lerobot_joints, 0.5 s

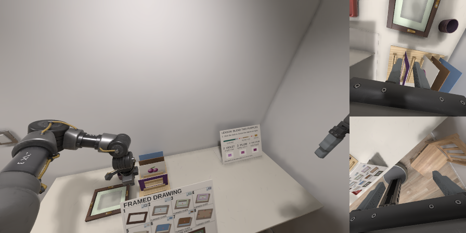R joints -25 141 38 108 -74 42 142, 452 -379 564, 0 0 -100, 0 -100 0, 110. L joints 82 50 -110 118 -69 -24 94, 430 340 172, 11 6 -99, 88 47 13, 26. Torso joints 904. Base. Head 14 32. Camera 137 22 822, 82 21 -53, 25 -97 0
{"right_j1.pos": -25.2, "right_j2.pos": 140.9, "right_j3.pos": 38.0, "right_j4.pos": 108.0, "right_j5.pos": -74.2, "right_j6.pos": 42.3, "right_j7.pos": 142.3, "right_grip.pos": 100, "left_j1.pos": 82.0, "left_j2.pos": 50.0, "left_j3.pos": -109.7, "left_j4.pos": 117.8, "left_j5.pos": -69.3, "left_j6.pos": -23.7, "left_j7.pos": 93.7, "left_grip.pos": 24, "t1.pos": 903.9, "forward.pos": 0.0, "left.pos": 0.0, "turn_left.pos": 0.0, "pan.pos": 14.3, "tilt.pos": 32.1}

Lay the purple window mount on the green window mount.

{"right_j1.pos": -25.0, "right_j2.pos": 140.9, "right_j3.pos": 38.2, "right_j4.pos": 108.3, "right_j5.pos": -74.2, "right_j6.pos": 42.3, "right_j7.pos": 142.6, "right_grip.pos": 100, "left_j1.pos": 82.2, "left_j2.pos": 40.4, "left_j3.pos": -106.4, "left_j4.pos": 103.8, "left_j5.pos": -70.2, "left_j6.pos": -10.7, "left_j7.pos": 90.3, "left_grip.pos": 24, "t1.pos": 903.9, "forward.pos": -0.1, "left.pos": 0.0, "turn_left.pos": 0.0, "pan.pos": 14.2, "tilt.pos": 32.1}
